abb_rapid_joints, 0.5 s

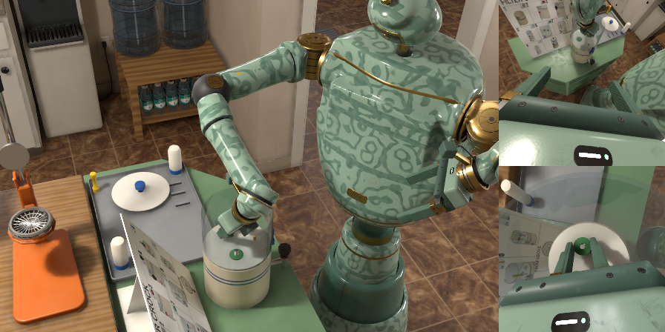R joints 95 20 -113 91 126 -120 30, 447 -183 177, -6 -49 -87, -99 14 0, 30. L joints 58 78 -25 135 -86 82 -35, 333 200 440, 26 -70 -66, -94 -35 0, 110. Torso joints 444. Base. Camera 1227 512 1266, -59 -48 -65, -64 77 2
T_ROB_R: MoveAbsJ [95.1,20.1,-112.5,90.9,126.4,-119.7,29.7], vmax, fine, tool0;
T_ROB_R: g_MoveTo 30.4;
T_ROB_L: MoveAbsJ [58.4,78.0,-25.1,134.9,-85.7,81.7,-35.3], vmax, fine, tool0;
T_ROB_L: g_MoveTo 110.0;
Set_torso [444.1];
Set_base [0.0,0.0,0.0];

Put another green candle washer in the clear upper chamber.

T_ROB_R: MoveAbsJ [93.8,19.9,-112.6,90.3,124.9,-119.0,29.3], vmax, fine, tool0;
T_ROB_R: g_MoveTo 20.4;
T_ROB_L: MoveAbsJ [58.5,77.7,-25.3,134.8,-85.9,81.9,-35.3], vmax, fine, tool0;
Set_base [0.2,-0.1,0.0];
